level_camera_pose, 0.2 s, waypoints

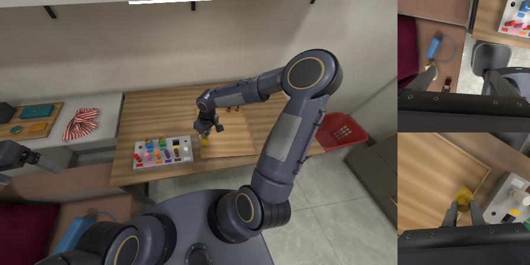R 34 609 406, 0 100 -1, -77 0 -63, 24. L -444 382 128, 0 100 0, 97 0 24, 110. Camera 704, 0 83 56, 100 0 0
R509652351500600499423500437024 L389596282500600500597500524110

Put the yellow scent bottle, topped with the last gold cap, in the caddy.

R509654351500600499423500437000
